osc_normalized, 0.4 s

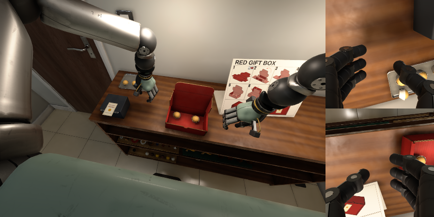R 426 -236 134, 9 13 -99, 1 99 14, 31, tips 0 -25 145, 23 24 147, 0 24 147, -23 24 147. L 536 187 111, 10 14 -99, 26 95 16, 42, tips 0 31 145, 23 -29 146, 0 -29 147, -23 -29 147. Base. Head 11 55. Camera 125 13 606, 56 11 -82, 19 -98 0

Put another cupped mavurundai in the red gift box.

[0.001, 0.005, 0.001, 0.000, 0.000, 0.000, 0.50, 0.000, 0.000, 0.000, 0.000, 0.000, 0.000, 0.000, 0.000, 0.000, 0.000, 0.000, 0.000, 0.658, 0.286, -0.100, -0.222, 0.114, -0.323, 0.33, 0.000, 0.000, 0.000, 0.000, 0.000, 0.000, 0.000, 0.000, 0.000, 0.000, 0.000, 0.000, 0.000, 0.000, 0.000, 0.000, 0.000]
